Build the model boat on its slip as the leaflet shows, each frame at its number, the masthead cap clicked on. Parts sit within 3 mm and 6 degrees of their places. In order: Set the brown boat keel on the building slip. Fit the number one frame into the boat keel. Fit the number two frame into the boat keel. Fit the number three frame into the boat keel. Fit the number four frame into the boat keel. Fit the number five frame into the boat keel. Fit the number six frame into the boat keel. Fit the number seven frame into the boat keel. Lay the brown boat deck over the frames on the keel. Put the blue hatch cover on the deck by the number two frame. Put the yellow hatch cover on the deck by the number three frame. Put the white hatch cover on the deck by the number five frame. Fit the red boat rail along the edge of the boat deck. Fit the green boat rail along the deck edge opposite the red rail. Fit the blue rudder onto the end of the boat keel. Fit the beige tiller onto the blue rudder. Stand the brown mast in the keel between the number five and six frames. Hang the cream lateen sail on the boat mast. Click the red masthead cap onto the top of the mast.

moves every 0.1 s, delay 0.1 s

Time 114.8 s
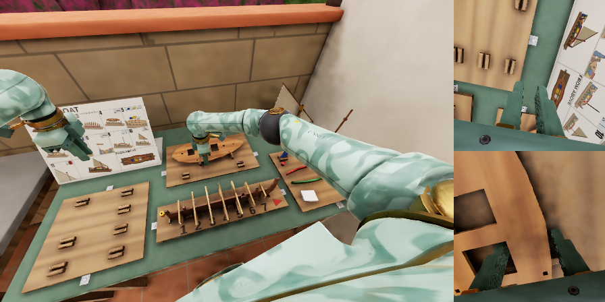C549 R476644361501600499524499403055e533564325 L388596328500600501474499597016e386545255 E476549

hold
R500499500500500500460
R500499500500500500460
R500499499500500501490
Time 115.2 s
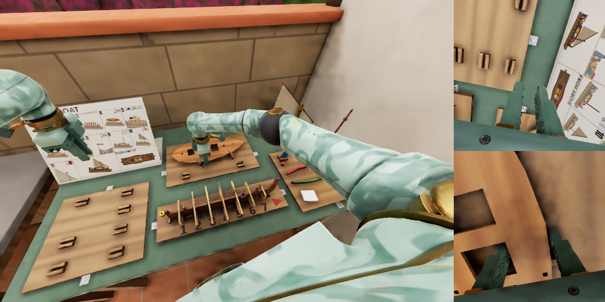C549 R476644361501600499524499403044e533564325 L388596328500600501474499597016e386545255 E476549

R500499499500500501490
R500493500500500500490
R500482500e505487506
R500469499e510479509
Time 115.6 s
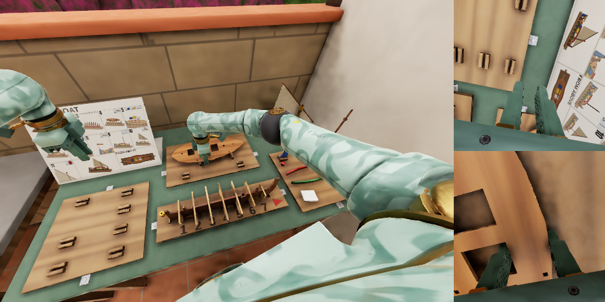C549 R476642361501600499524499403044e534562327 L388596328500600501474499597016e386545255 E476549

R501459497e513475510
R502455495e513473509
R503457492
R503462490
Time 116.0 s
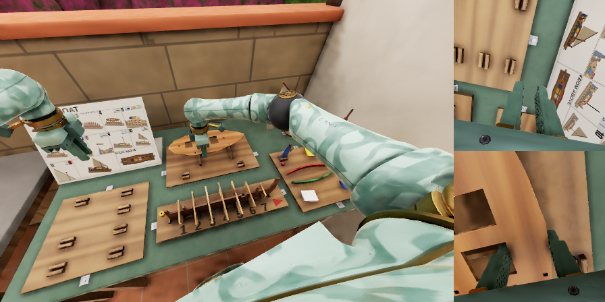C549 R476626359501600500524500403044e540551331 L388595328500600501474499597016e386545255 E476549

R504468487
R504474484
R505479481
R506485478
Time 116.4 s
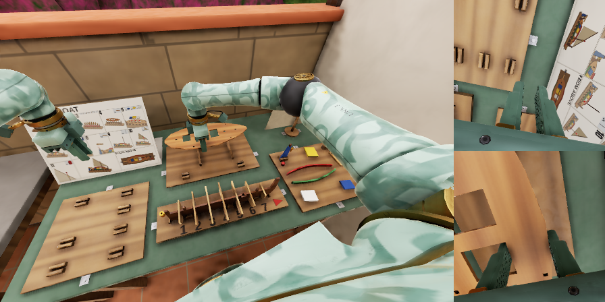C549 R478613354501600500524500403044e545543332 L388595328500600501474499597016e386545255 E476549

R508491474
R509495467
R511497457
R513498451
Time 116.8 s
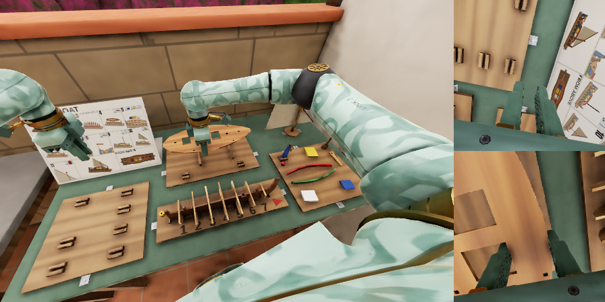C549 R481610341501600500524500403044e551540333 L388595328500600501474499597016e386545255 E476549

R514499448
R514500447
R515500447
R514500449
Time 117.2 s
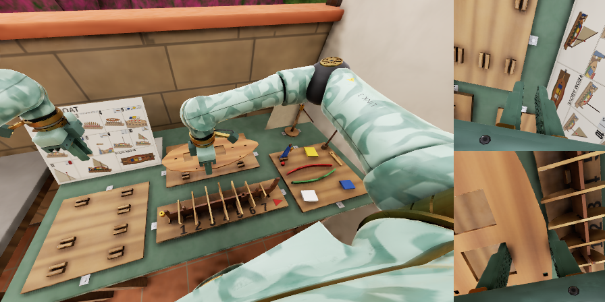C549 R487610320501600500524500403044e555538333 L388595328500600501474499597016e386545255 E476549

R513500451
R511501456
R509504463
R508510469
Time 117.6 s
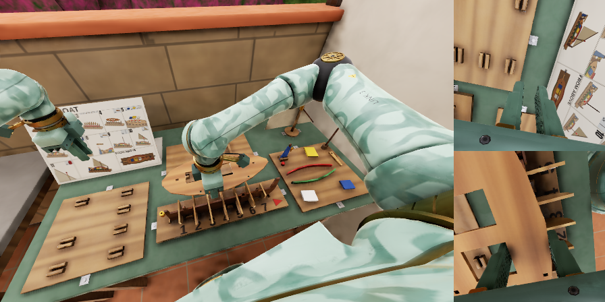C549 R492610301501600500524500403044e553536333 L388595328500600501474499597016e386545255 E476549

R507516474
R505520481
R504523487
R502521493
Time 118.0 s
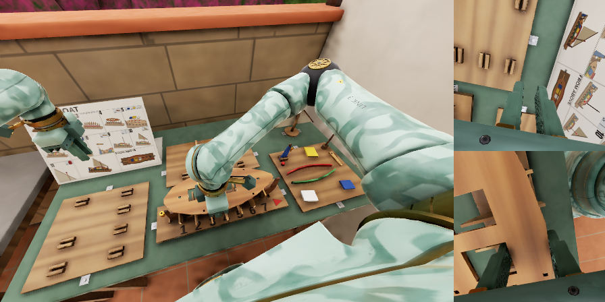C549 R494617292501600499524499403044e549542333 L388595328500600501474499597016e386545255 E476549

R501517497
R501511499
hold
hold
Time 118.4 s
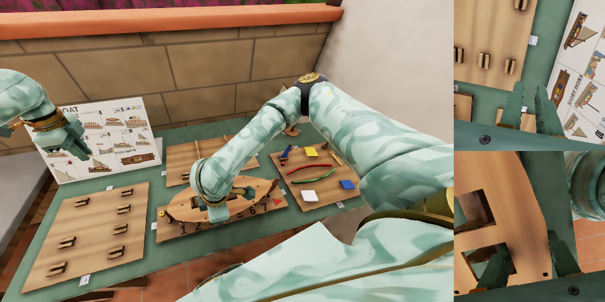C549 R495624291501600499524499403044e549546332 L388595328500600501474499597016e386545255 E476549

R500499500501500500500
hold
hold
R500501499
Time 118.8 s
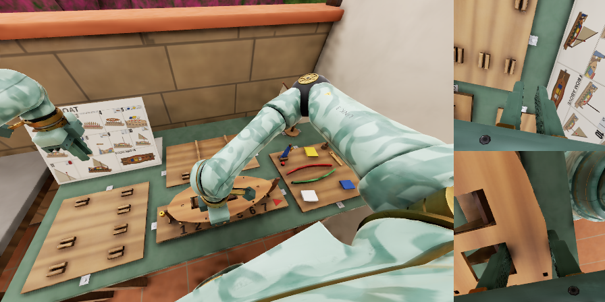C549 R495624291501600500524499403044e549546332 L388595328500600501474499597016e386545255 E476549

R500503499
R501505500
R501505500
R501505500
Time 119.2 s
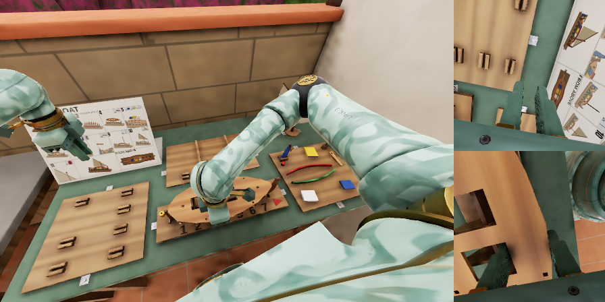C549 R495625291501600500524499403044e548547332 L388595328500600501474499597016e386545255 E476549

R500505500
R500505499
R500505499
R500505500
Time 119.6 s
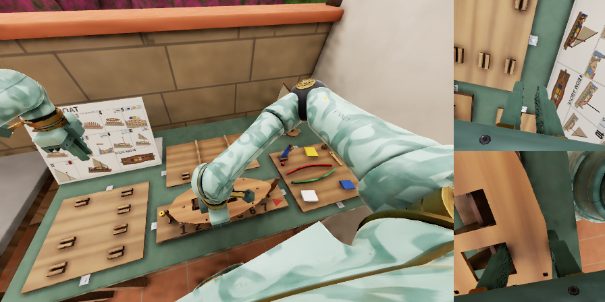C549 R495628291501600500524499403044e548549332 L388595328500600501474499597016e386545255 E476549

R500505500
R501505500
R501504499
R500503499
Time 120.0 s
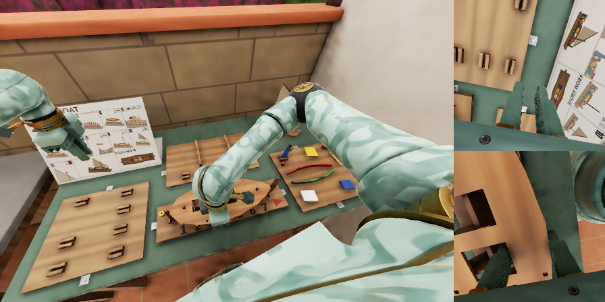C549 R495630291501600500524499403044e549551332 L388595328500600501474499597016e386545255 E476549

hold
R500501500
hold
hold
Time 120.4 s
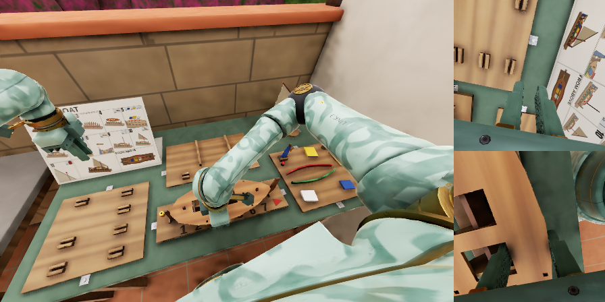C549 R495631291501600500524500403044e548552332 L388595328500600501474499597016e386545255 E476549

R500499500500500500500
hold
hold
hold
R500500499500500500511
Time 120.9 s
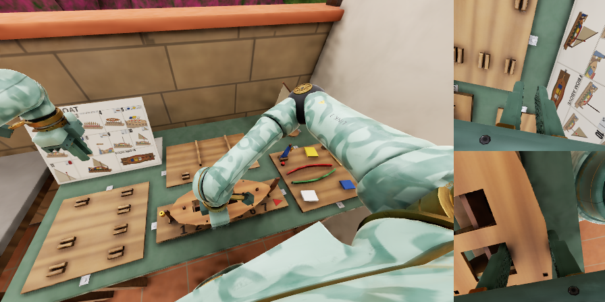C549 R495631291501600500524500403044e548551332 L388595328500600501474499597016e386545255 E476549

hold
R500499500
R501491500
R501481500501499500500
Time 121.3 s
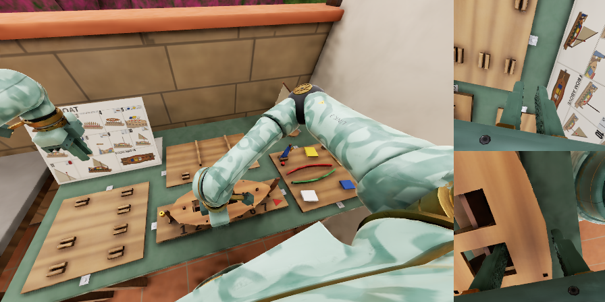C549 R495631291502600500524500403055e548550332 L388595328500600501474499597016e386545255 E476549

R505477505501496500500
R511478512500493500505
R520483523500491500500
R528487532500489500500
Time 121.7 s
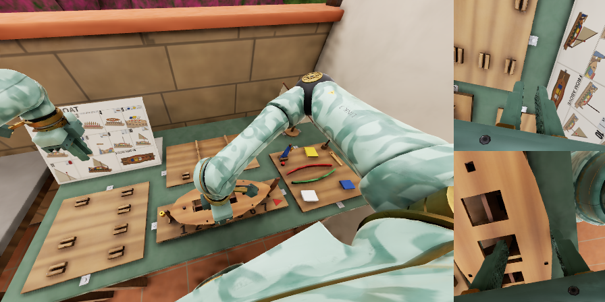C549 R498622294501600501531500405060e556543333 L388595328500600501474499597016e386545255 E476549

R534492537500487499500
R536495540500486499500
R536497541500486500500
R536499541500486500500
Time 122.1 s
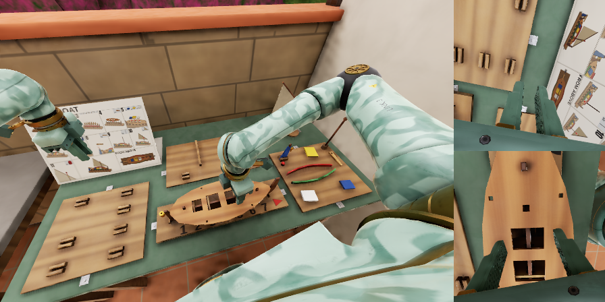C549 R512618310501600500548500412060e580541329 L388595328500600501474499597016e386545255 E476549

R537500540500486499500
R538500538500486499500
R540500533501486500500
R542500527501487500500
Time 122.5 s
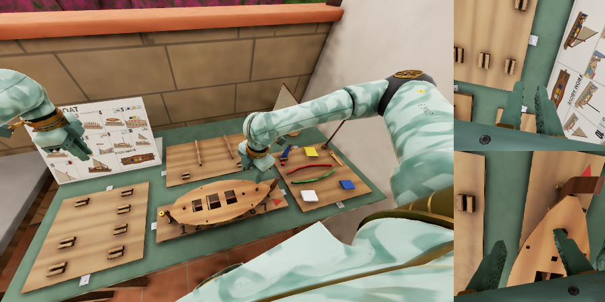C549 R527618326500600499565499424060e598542321 L388595328500600501474499597016e386545255 E476549

R545499519501487499500
R548499513500487499500
R550500505500487500500
R553500499500487500500
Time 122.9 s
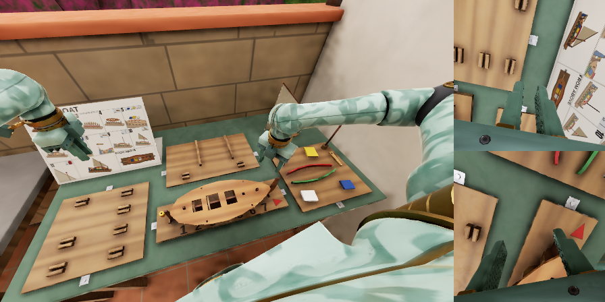C549 R544618334500600499577499436060e609542312 L388595328500600501474499597016e386545255 E476549

R555500495500486499500
R554499494500486499500
R554500493500486500500
R554500493500486500500
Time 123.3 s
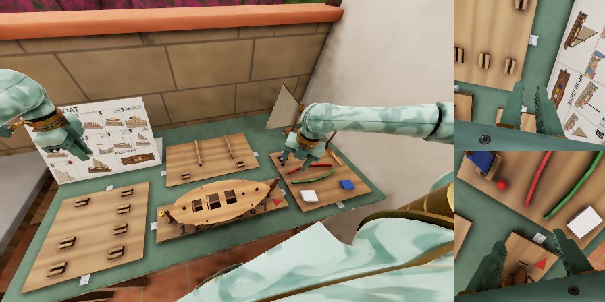C549 R568618332499600499589500455060e626542290 L388595328500600501474499597016e385545255 E476549

R555500493500486499500
R554501494500486499500e514502459 Le500499500
R554503494500486499500
R554505494500485500500
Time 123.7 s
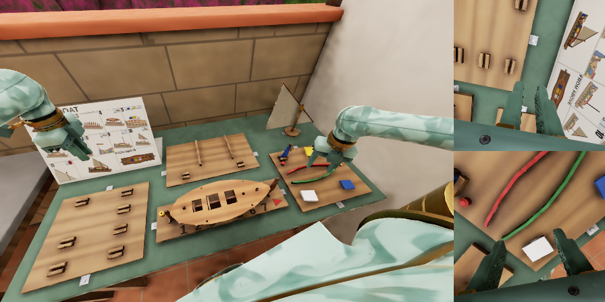C549 R591619330499600499597501474060e632542273 L388595328500600501474499597016e385544255 E476549

R553507493500486500500
R550510494500487499500e504504476
R543513495500488499500
R536516496500489499500
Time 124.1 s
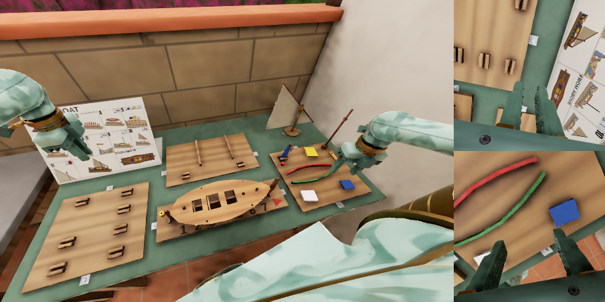C549 R612623327499600499600501493060e634544263 L388596328500600501474499597016e386544255 E476549

R528520496500491499500 L500500500
R519522497501492500500
R511521499501493500500e500506502
R505518500500495500500e500506505
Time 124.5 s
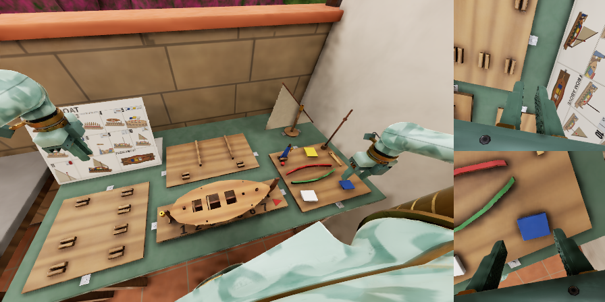C549 R623632326499600499600501507060e634545263 L388596328500600501474499597016e386545255 E476549

R501511500
hold
hold
hold
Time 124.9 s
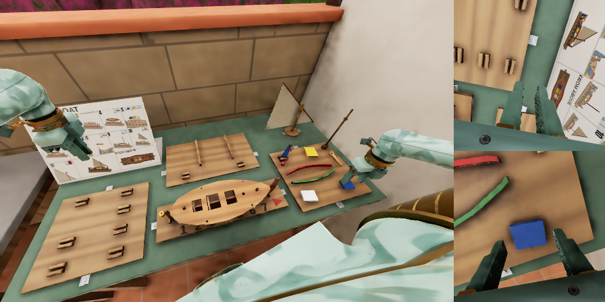C549 R624635326499600498600501510060e633546264 L388595328500600501474499597016e385544255 E476549

hold
R499507499501500500500
R499513499501501500500
R500514499501501500500
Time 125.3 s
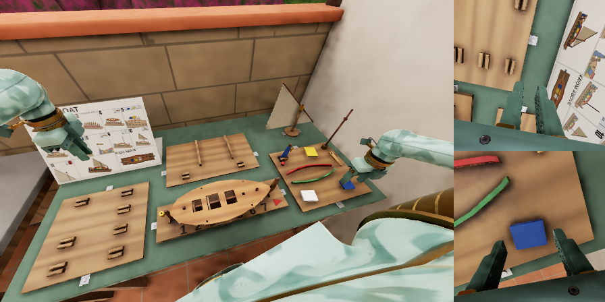C549 R623638326499600499600501509060e633546265 L388595328500600501474499597016e386544255 E476549

R500512500
R500508500
R500504499
hold
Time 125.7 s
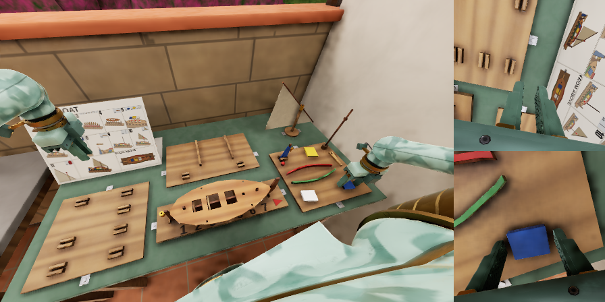C549 R623642326499600500600501509060e633546267 L388595328500600501474499597016e385544255 E476549

hold
R500500500500500500460
R500500500500500500460
R500500500500500500460
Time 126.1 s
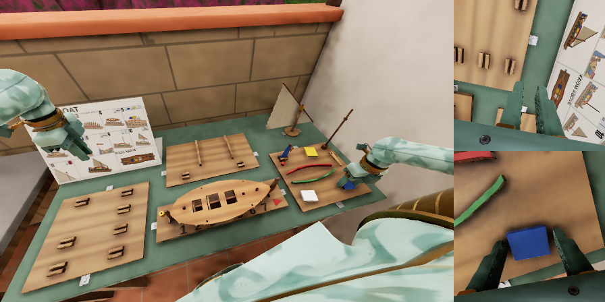C549 R623642326499600500600501509045e633546267 L388595328500600501474499597016e385544255 E476549

R500499500500500500490
R500498499500500500490
R499488499500502500490
R497477500500504500500
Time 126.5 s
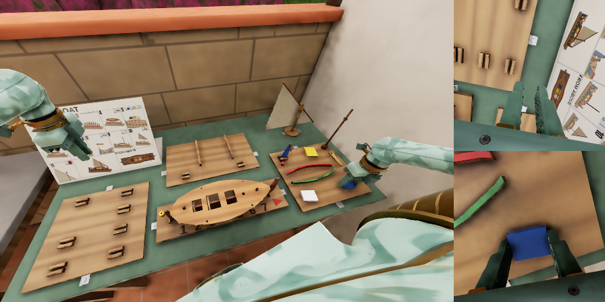C549 R623642325499600500600501508045e633546266 L388595328500600501474499597016e385544255 E476549

R493471500500506500500e501498488
R488470500500507500500e501496489
R482471502500508500500e500496496
R475474503499509500500e500496502
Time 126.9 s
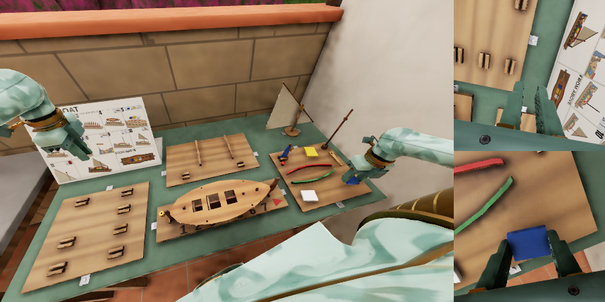C549 R620631326499600500600501501045e634545262 L388595328500600501474499597016e386544255 E476549

R467478503499510500500
R460481504500510500500
R455486504500511500500
R451489505500512501500
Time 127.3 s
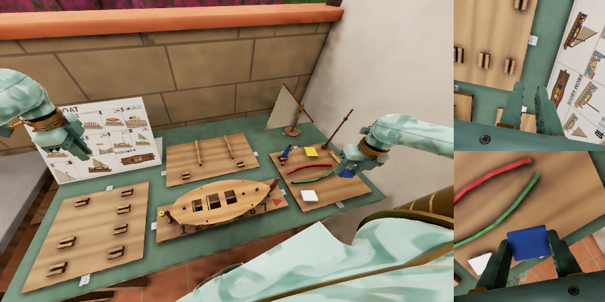C549 R605621328500600500599500485045e633542267 L388595328500600501474499597016e385544255 E476549

R448493505499512501500
R446496505499513501500
R446498505500513500500
R445499505500513500500
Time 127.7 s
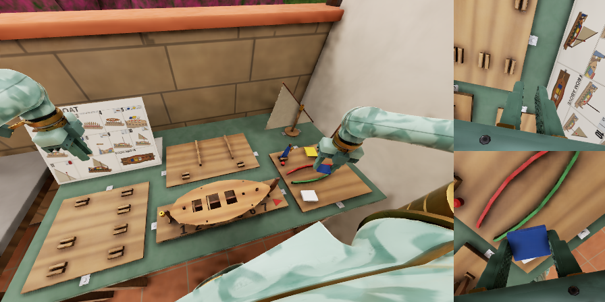C549 R584618330500600499594500467045e629541282 L388595328500600501474499597016e385544255 E476549

R446499505500513501500
R446499505500513501500
R446499503500513501500
R446499501500513500500e467500544
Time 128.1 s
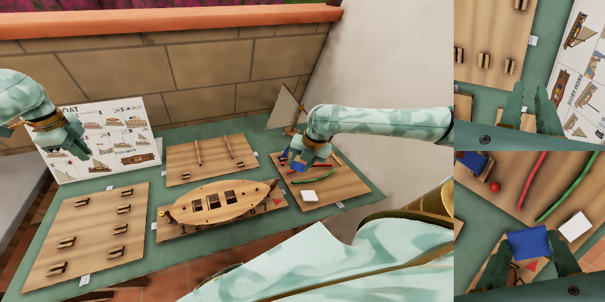C549 R564618332501600499588499452045e622542296 L388595328500600501474499597016e385544255 E476549

R446500497500513500500e466498541
R446499493501513501500e461499538
R448500487500513501500e460499534
R449499482500513501500e458499531
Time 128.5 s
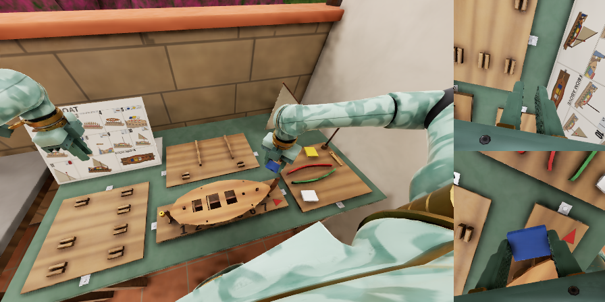C549 R539618330501600500576499435045e603542317 L388595328500600501474499597016e386544255 E476549

R451499478500512501500
R451499475500512501500
R452499474500513500500
R453500473500513500500
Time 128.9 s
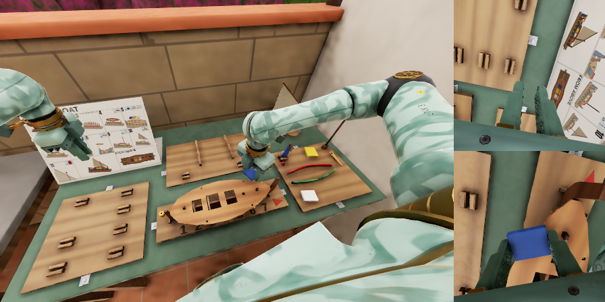C549 R518618321501600500563499422045e583542328 L388595328500600501474499597016e386544255 E476549

R452500473500513501500
R453500473500513501500
R454500474500513501500
R455501475500512501500
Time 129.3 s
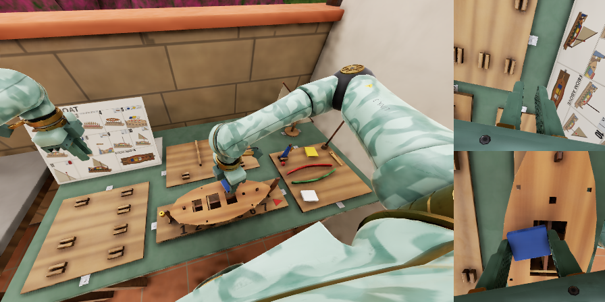C549 R499618310502600500547499412045e559541333 L388595328500600501474499597016e386544255 E476549

R459502477499511501500
R465503480499509501500
R472504484500508501500
R478505487500506501500
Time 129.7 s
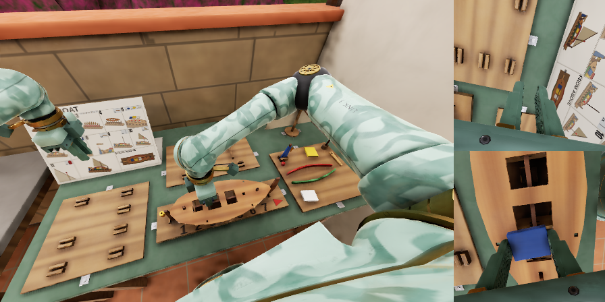C549 R482620301502600500533499406045e541542332 L388595328500600501474499597016e386544255 E476549

R487507492500504501500
R494509496500503501500
R498507499
R500502500
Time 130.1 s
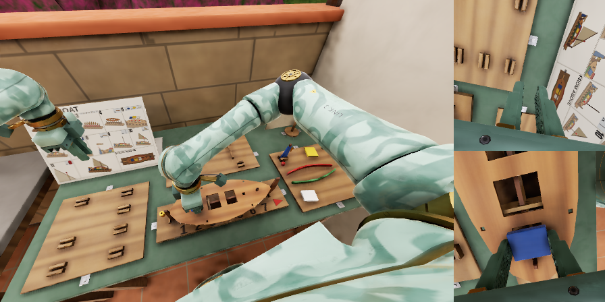C549 R477623298501600500527500404045e537544331 L388595328500600501474499597016e386544255 E476549

hold
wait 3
R500501500
R501503500500500499500
R501505500
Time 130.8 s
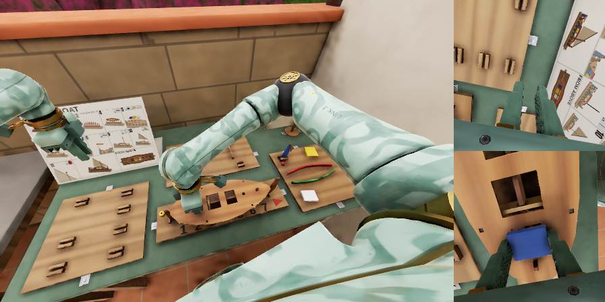C549 R477624299501600500527500404045e536545330 L388595328500600501474499597016e386544255 E476549

R501505500
R500505500
R500504500
R500503499
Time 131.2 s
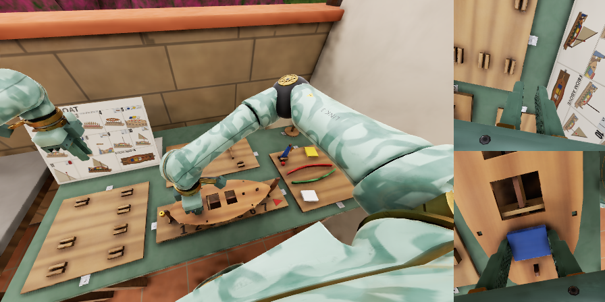C549 R477626299502600500527499404045e536547330 L388595328500600501474499597016e386544255 E476549

hold
hold
hold
R500500500
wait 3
